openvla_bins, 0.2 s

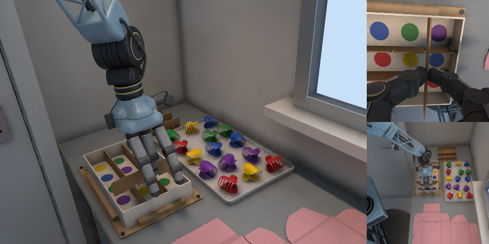R -86 102 753, 16 91 39, 52 26 -81, 0, tips 0 -11 175, 30 95 176, 0 7 177, -30 95 176. Base. Camera 527, -8 -89 -46

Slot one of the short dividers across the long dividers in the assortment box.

128 133 130 130 129 125 0 128 128 128 128 128 128 128 128 128 128 128 128 128 128 128
